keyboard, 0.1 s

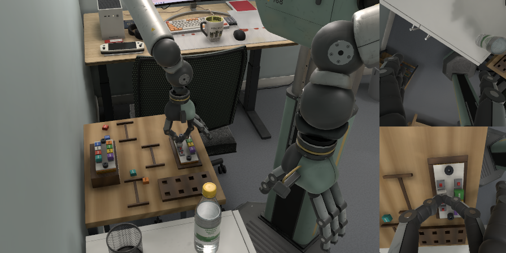R -26 757 943, 0 100 0, 97 0 23, 0, tips 0 -9 145, 23 92 138, 0 5 147, -23 92 137. L 200 534 458, 0 100 0, -65 0 76, 126, tips 0 76 145, 23 -74 147, 0 -74 147, -23 -74 147. Camera 1629, 0 60 80, 100 -1 0

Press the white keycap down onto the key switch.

R> d1 r4 w2 thumb 0 9 -8 index 0 -3 2 middle 0 -12 -14 ring 0 -3 2
